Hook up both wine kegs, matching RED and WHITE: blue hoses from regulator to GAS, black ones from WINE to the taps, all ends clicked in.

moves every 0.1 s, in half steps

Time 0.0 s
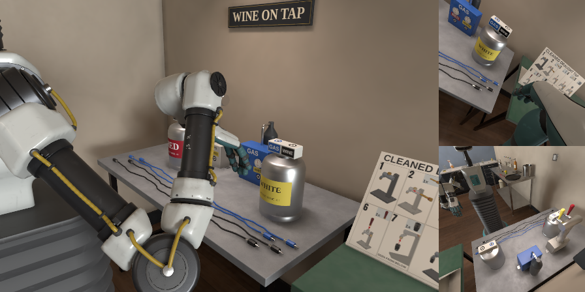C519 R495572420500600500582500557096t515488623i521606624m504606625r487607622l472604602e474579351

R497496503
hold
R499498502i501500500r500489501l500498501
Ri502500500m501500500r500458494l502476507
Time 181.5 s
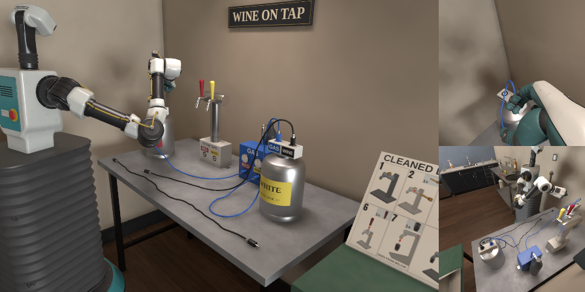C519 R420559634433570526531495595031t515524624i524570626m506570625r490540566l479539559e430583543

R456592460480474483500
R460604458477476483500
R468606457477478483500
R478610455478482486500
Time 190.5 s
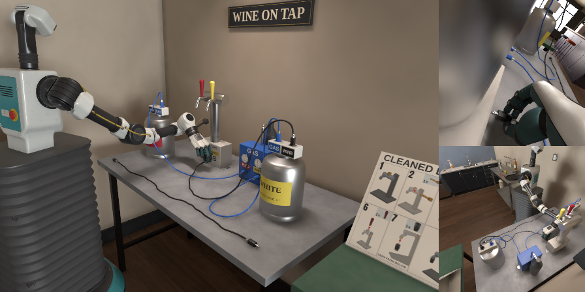C519 R483641623519598498553488416010t515535624i524560626m506559625r490543556l478542551e400598590

R505496507500500500500
R506496505
R506496505
R503496505
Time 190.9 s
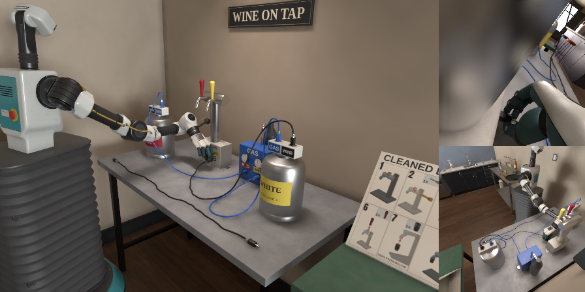C519 R485642624519598498553488416010t515535624i524560626m506559625r490543556l478542551e401595593

R503494505
R502494504
R500496503
hold
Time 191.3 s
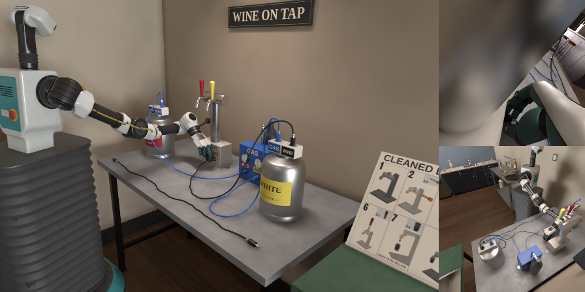C519 R486641625519598498553488416010t514535624i524560626m506559625r490543556l478542551e402593594

R499496502
hold
hold
R499494504t503518494i498489496m500492496
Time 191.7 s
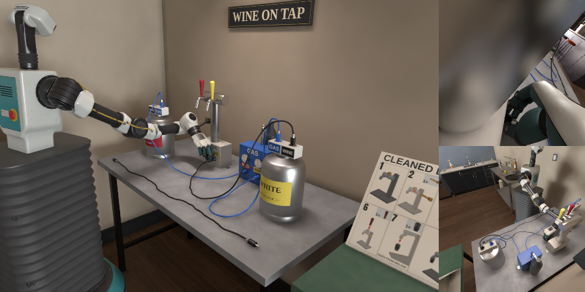C519 R486641625519598498553488416010t514535624i524560626m506559625r490543556l478542551e402592594

R501494508t504525489i497485494m500488494r499500500
R504494511t504526489
R507492514t505526489
R505492515t505526489m499487494
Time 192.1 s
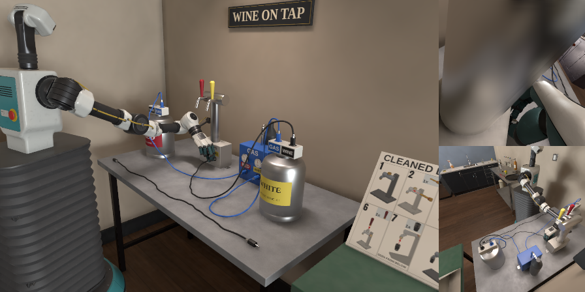C519 R487641626519598497553488416009t514536623i524560625m506559625r489543556l478542551e403588596

R504492511
R502492510
hold
hold
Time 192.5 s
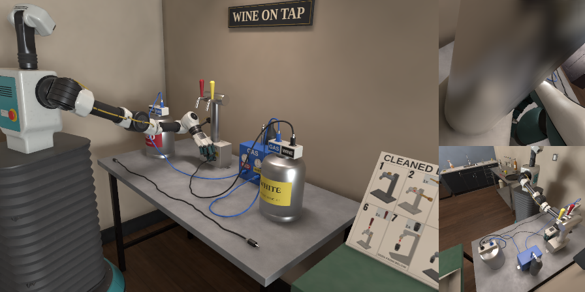C519 R487641627519598497552488416009t513536623i523560626m505559625r489543556l478542551e404586598

R505494512
R509492518
R509490521
R506490521e512432526
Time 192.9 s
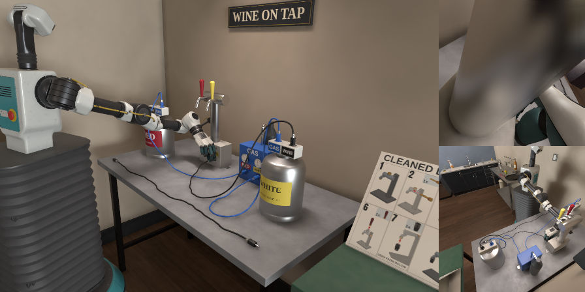C519 R488641627518598496552487416008t511537623i523561626m504560626r489543556l478542551e406578601

R503490521e507454516
hold
hold
hold
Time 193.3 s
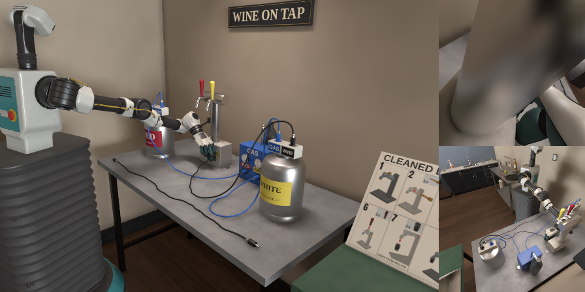C519 R488641628518598496552487415008t511538623i524561626m504561626r489543556l478542551e407573603

R506492521507492495500e492542488
R504494520508488494500e482586472
Re482570474
R501496517
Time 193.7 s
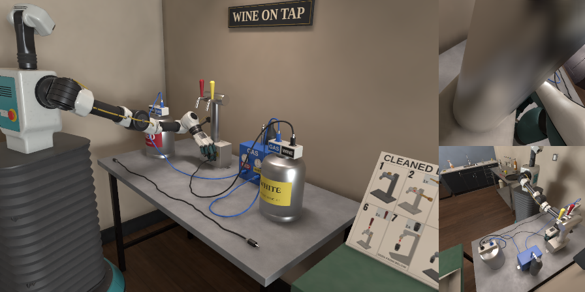C519 R488641628520598499555488417008t512539623i524562626m504561626r489543556l478542551e404585598

R502496523
R504494527
hold
R505492522505494497500
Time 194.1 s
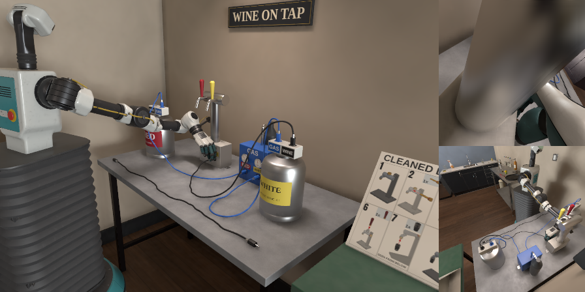C519 R488641629520598498554487417008t512540622i524563626m504562626r489543556l478542551e405581600

R504494520
R502496513
R501498508
R499498504
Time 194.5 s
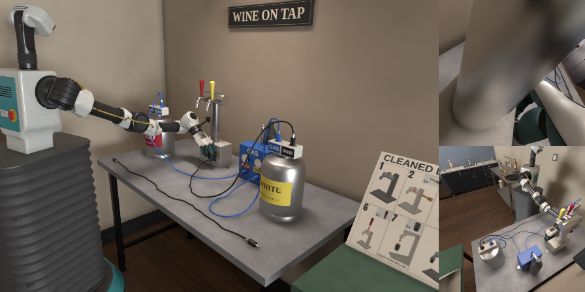C519 R488641628521598499555488417008t512539623i524563626m504562626r489543556l478542551e404587598

R499498502
R497498500
R497498500
R497498500
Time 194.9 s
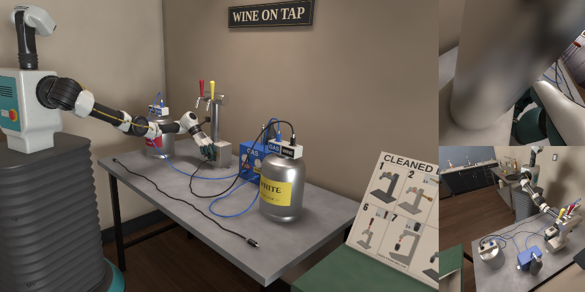C519 R488641628521598500556488418008t513539623i524562626m504561626r489543556l478542551e403590596

hold
hold
R494498498
R491498495
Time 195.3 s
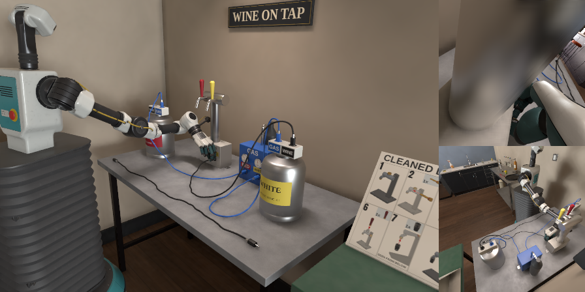C519 R488641628521598501556488418008t514539623i524562626m505561626r489543556l478542551e402591595

R491498495
Ri497483494
Rt503515494i498488496m500491495r500499502l500499501
Rt501499499i499499498m501501498r501498506l501498505
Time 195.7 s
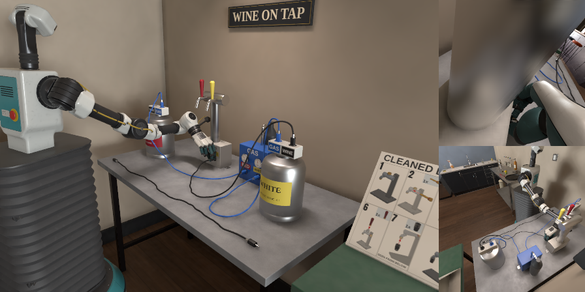C519 R487641628521598501556488418008t515538623i525562626m505560626r490542557l478541551e402593594

Rt500487501i500507499m501508499
Rt500486501i500508500m501509500r500499504l501499507
Rt499486502i499508501m501508501r500500502
Rt500495501i499503501m500503501r500500502
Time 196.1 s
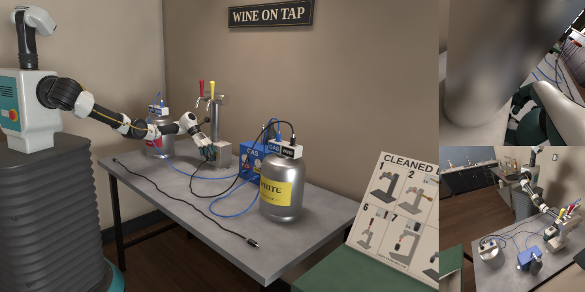C519 R487641627521598501556488418032t515523624i524570626m506569625r490540562l479539559e402593594

Ri499500500r500500502
R496492499r500500502
R493474499r500500502
R487458497r500500502
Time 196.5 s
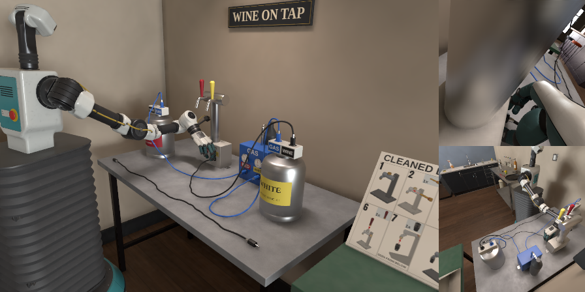C519 R486638627521598501556489418031t515524625i523569626m506570626r490540565l479540559e401594594

R469460481500502500500
R450472463
R444482455
R445486456
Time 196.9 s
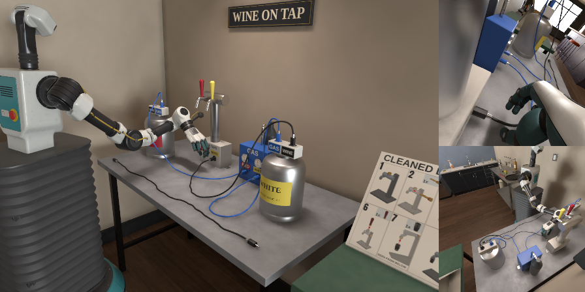C519 R477633620521598501556489418031t515524625i523569626m506570626r490540566l479540559e397604587

R459492471
hold
R496496499
hold
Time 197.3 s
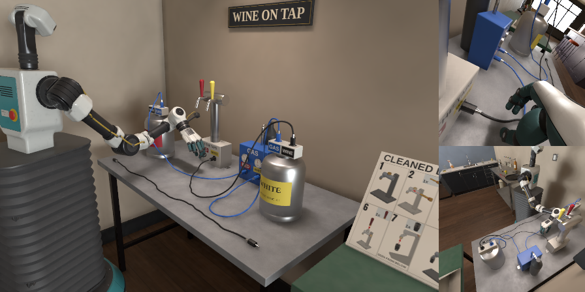C519 R474633618521598501556489418031t515524625i523569626m506570626r490540566l479540559e394609583

R498496499
hold
hold
R498494496
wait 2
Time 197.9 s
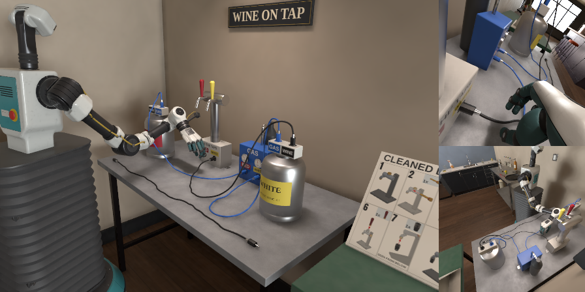C519 R474632617521598500556488418031t515524625i523569626m506570626r490540566l479540559e394609583

hold
R492486491494488495500
R486474483491476489500
R472452471487468484500
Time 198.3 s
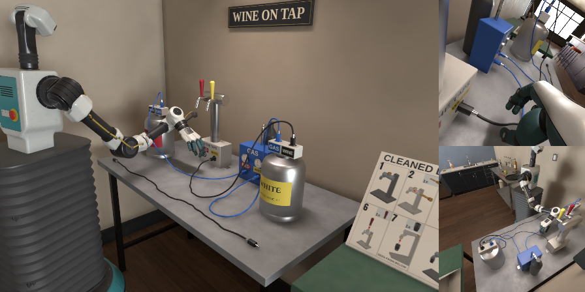C519 R473630616524597499562484423031t515524625i523569626m506570626r490540566l479540559e392612580

R463428460486466480500
R456410450487468478500
R451402443488474480500
R447400439490480481500
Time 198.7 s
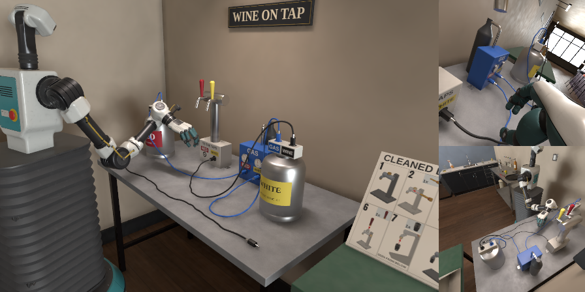C519 R465613606539592497574467441031t515524625i523569626m506570626r490540566l479540559e386620569

R445402441490484484500
R444402442492486485500
R444404442495488485500
R445410441495488485500
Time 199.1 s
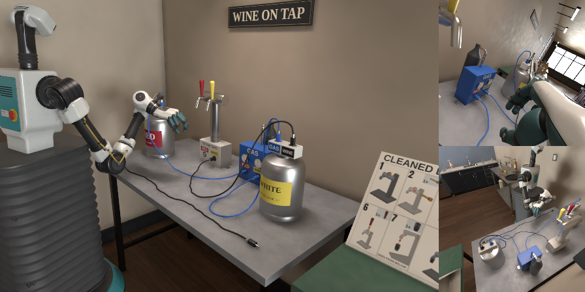C519 R454593593550587498575456451031t515524625i523569626m506570626r490540566l479540559e382623564

R449418446493488486500
R455428454495490488500
R464442462495494490500
R478466476497496495500
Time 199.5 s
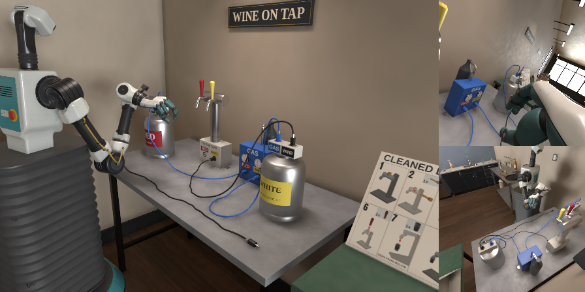C519 R445578583557582498574447458031t515524625i523569626m506570626r490540566l479540559e381623566

R491486492
hold
hold
hold
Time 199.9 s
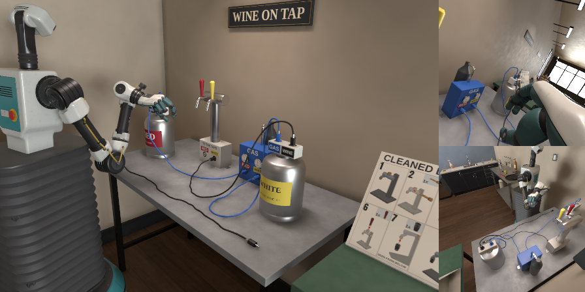C519 R445576582558582498574447459031t515524625i523569626m506570626r490540566l479540559e382622566

hold
R496498502
hold
R496496502
hold
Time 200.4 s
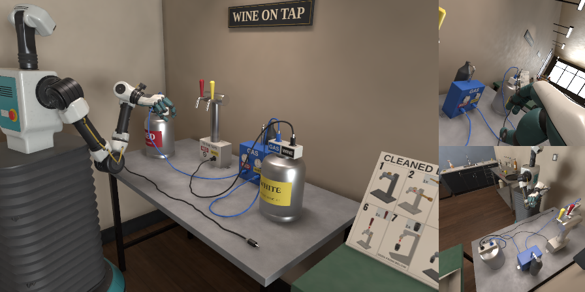C519 R445577582558582498574447459031t515524625i523569626m506570626r490540566l479540559e381622567

hold
hold
B498506506
B494517517
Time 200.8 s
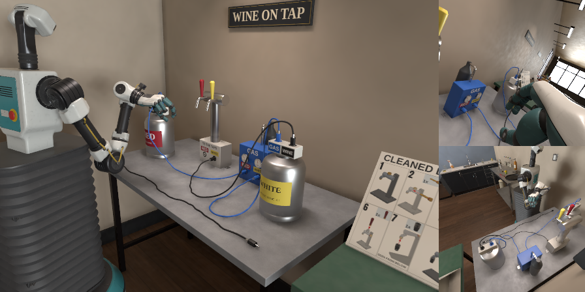C519 R444577584557582499575447460031t515524625i523569626m506570626r490540566l479540559e380622567

B490529529
B486539539
B483546546
B481550550
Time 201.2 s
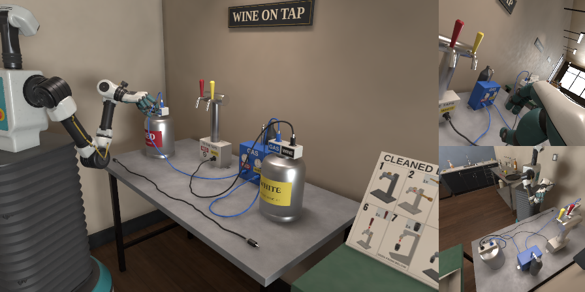C519 R420576603558582506579447470031t515524625i523569626m506570626r490540566l479540559e361622579

B481549550
B482548548
B484542543
B487534534
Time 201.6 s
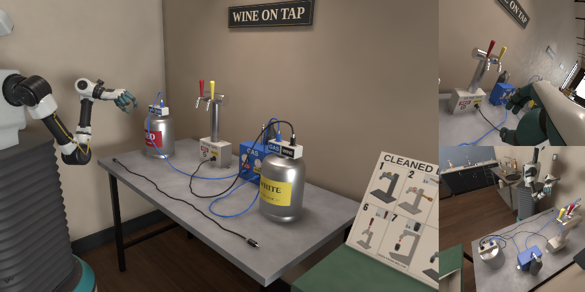C519 R392576620556581514582446481031t515524625i523569626m506570626r490540566l479540559e338622587

B491523524
B496511512
hold
hold
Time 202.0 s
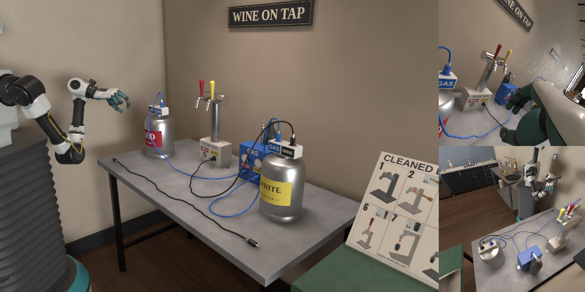C519 R386576623556582516583447483031t515524625i523569626m506570626r490540566l479540559e330622589

hold
hold
hold
hold
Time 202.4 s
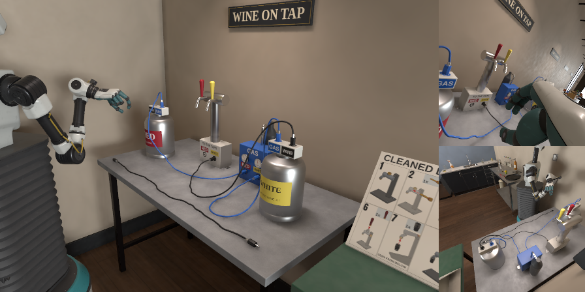C519 R386576623556582516583447483031t515524625i523569626m506570626r490540566l479540559e329622590

hold
hold
R494524513499490504500
R488552532498478509500
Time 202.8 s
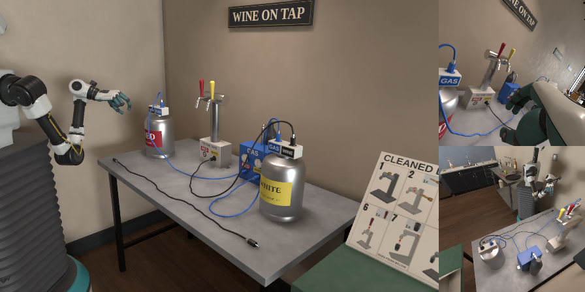C519 R385580626553583518585448488031t515524625i523569626m506570626r490540566l479540559e329623588

R482574543496466515500
R478586547494460516500
R472598545493456518500
R466602540493456520500
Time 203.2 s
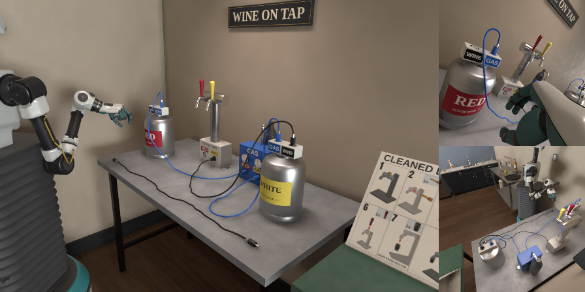C519 R380600636536589526590459516031t515524625i523569626m506570626r490540566l479540559e323628574

R458600528492456522500
R455602519488456521500
R457598508486458520500
R462590499486462520500
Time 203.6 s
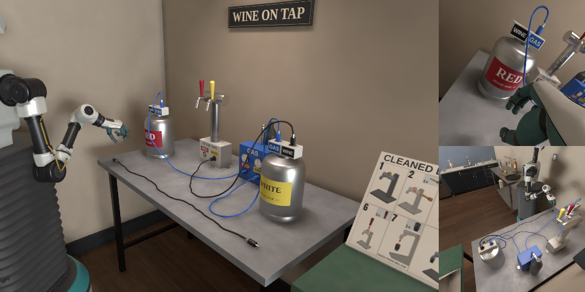C519 R371622639514596525586475546031t515524625i523569626m506570626r490540566l479540559e321630557

R468576494484466518500
R477562493484470515500
R481548494487478512500
R485534496491484511500
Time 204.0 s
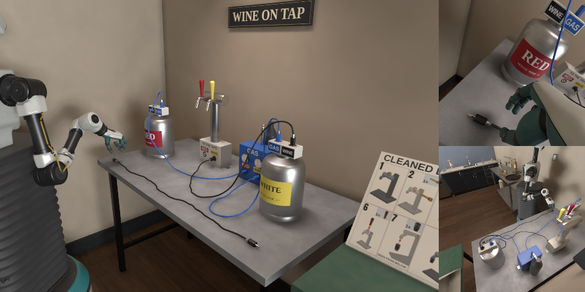C519 R366635637500599516577490563031t515524625i523569626m506570626r490540566l479540559e328628546

R491518498495490506500
hold
hold
hold
R497496500
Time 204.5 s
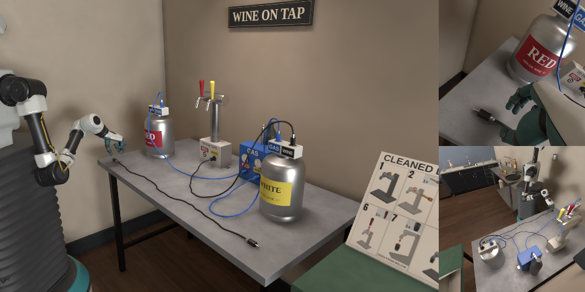C519 R365637637497599515575492566031t515524625i523569626m506570626r490540566l479540559e331627544

R497500503
R491516516
R484534531501498498500
R483546535
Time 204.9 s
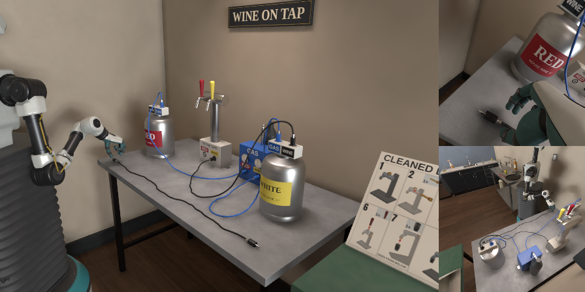C519 R363642641498599515574492566031t515524625i523569626m506570626r490540566l479540559e325628547

R487550528
R493542518
R496530507
R497516503
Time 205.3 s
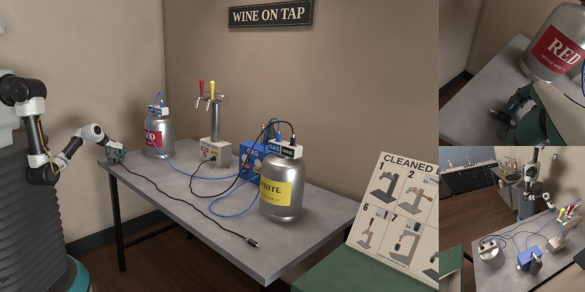C519 R362650644498599515574491566031t515524625i523569626m506570626r490540566l479540559e319629549

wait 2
Rt501501500
Ri500499500m500499500
R497500500500498500500t501506499i500497499m500497499
Rt501511498i500495499m500495498r500500497l500500497
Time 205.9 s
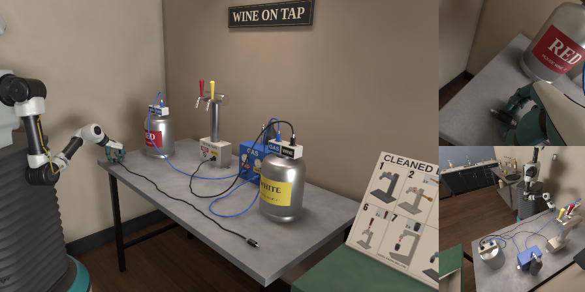C519 R362650645498599515574491567026t515527624i523568625m506568625r490540566l479540559e318629549

Rt502515496i499493498m500493497
Rt501513496i499494499m500494498r500500497
Rt501509497i499495499m500495499r500500497l501501498
Ri500495499l501501498
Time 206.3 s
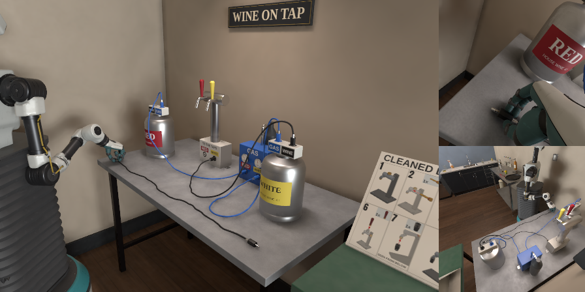C519 R362650645498599515574491567012t516536622i523564624m506563624r490540562l479540556e318629549

Rm500496499r500500497l501501498
Rt501507498i500494499m500496499r500500497l500500498
Rt501508498m500496499l500500498
R498492499i499494499m500496499r500501497l500500498
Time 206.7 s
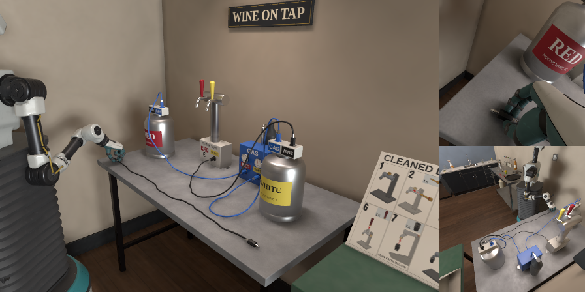C519 R362650645498599515574491567011t516536622i524563625m506561624r491540559l479541553e318629549

R498476499t501509498i499493498m500496499l500500498
R500454500m500496499l500501498
R504428495501504498500t501510497r499501499
R510412488501512496500i499492498m500495499l500501499
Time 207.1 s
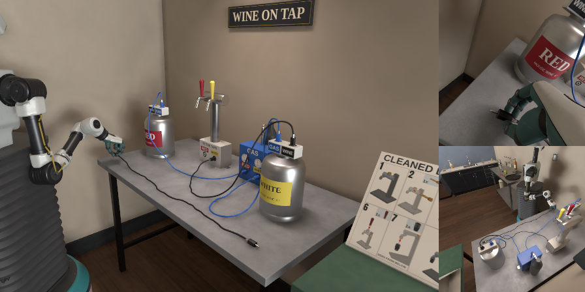C519 R363639644499599516575490565011t515536623i524562625m506561624r490542557l478542551e320629551

R524410475505528491500r499501499
R535418462509540487500
R542424454509546484500t502511497i498492498m500495498r500501499
R544426454510546482500
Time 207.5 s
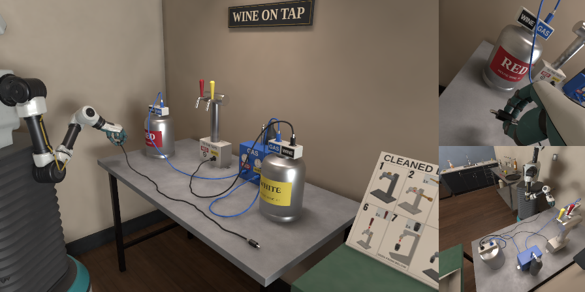C519 R371623636513597521589479541010t515536623i524562625m506560625r490542556l478542551e322629555

R548430456511546481500
R553434456512546479500t502512496m500494498
R559438453512546479500
R561440450514544478500
